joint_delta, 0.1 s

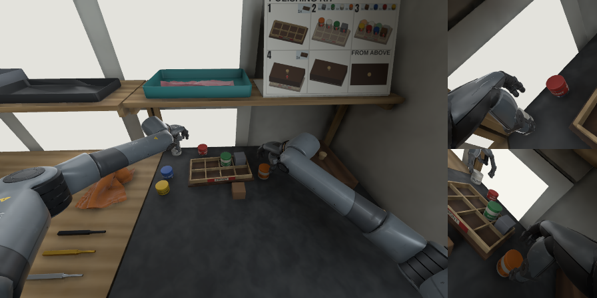R joints 36 45 -37 101 40 -57 26, 671 -147 82, 15 7 -99, 91 39 17, 66, tips 16 5 124, 27 88 125, 6 88 125, -13 40 67. L joints 64 51 -70 69 54 -33 38, 797 245 78, 22 -4 -98, -96 17 -22, 66, tips 17 -5 124, 27 -88 125, 6 -88 124, -13 -40 66. Torso joints 579. Base. Head 3 38. Camera 136 4 566, 79 4 -62, 5 -100 0

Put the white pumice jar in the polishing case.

Rt500500500i500500500m500500500r500500500 L508498498462563512433499t500500500i500500500m500501500r500500500 B500500500
